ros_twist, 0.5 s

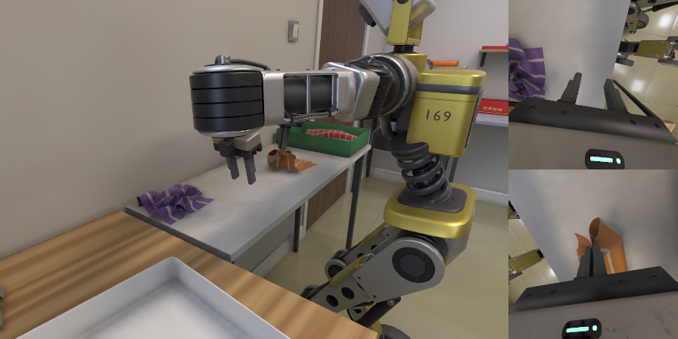R 416 -105 102, 2 20 -98, 100 -9 0, 3. L 306 250 123, -1 -24 -97, -100 1 1, 42. Base. Camera -150 805 413, 57 -75 -35, -79 -61 1

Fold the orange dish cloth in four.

right_twist: {linear: {x: -0.001, y: -0.010, z: 0.000}, angular: {x: 0.08, y: 0.00, z: 0.02}}
right_gripper: {position: 0.000}
left_twist: {linear: {x: 0.000, y: 0.000, z: 0.000}, angular: {x: 0.00, y: 0.00, z: 0.00}}
left_gripper: {position: 0.042}
cmd_vel: {linear: {x: 0.000, y: 0.000}, angular: {z: 0.000}}
